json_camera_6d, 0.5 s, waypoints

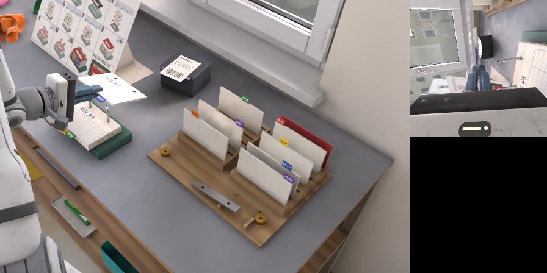R -268 -112 1040, 67 -24 70, -22 84 50, 4. Camera 826, 6 -71 -70
{"arm": {"position": [-0.268, -0.112, 1.040], "rotation": [0.705, 0.492, -0.511, -0.217, 0.836, 0.505], "gripper": 0.004}}

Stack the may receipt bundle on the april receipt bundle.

{"arm": {"position": [-0.338, -0.072, 1.040], "rotation": [0.727, 0.512, -0.457, -0.066, 0.714, 0.697], "gripper": 0.000}}
